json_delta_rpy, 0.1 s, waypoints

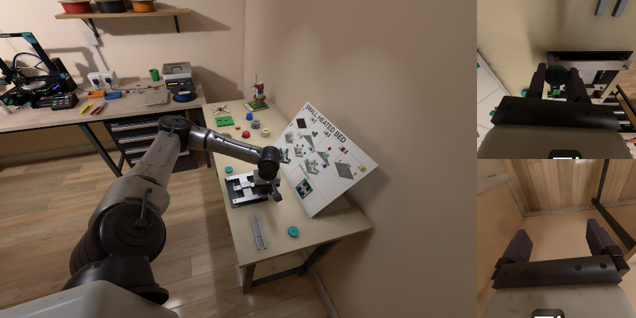R 351 -121 937, 0 0 -100, -1 100 0, 94. L 413 460 855, 0 0 -100, -97 24 0, 36. Base. Head 73 45. Camera 184 78 1462, 21 68 -70, 96 -29 0

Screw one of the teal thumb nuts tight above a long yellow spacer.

{"right": {"position": {"x": -0.1, "y": 0.0, "z": 0.4}, "rotation": {"roll": 0.1, "pitch": 0.1, "yaw": -0.5}}, "left": {"position": {"x": 0.0, "y": 0.0, "z": -2.0}, "rotation": {"roll": -0.1, "pitch": 0.0, "yaw": -0.9}, "grip": 0.01}, "base": {"forward": -0.1, "left": 0.0, "turn_left": 0.0}, "head": {"pan": -0.5, "tilt": 0.1}}
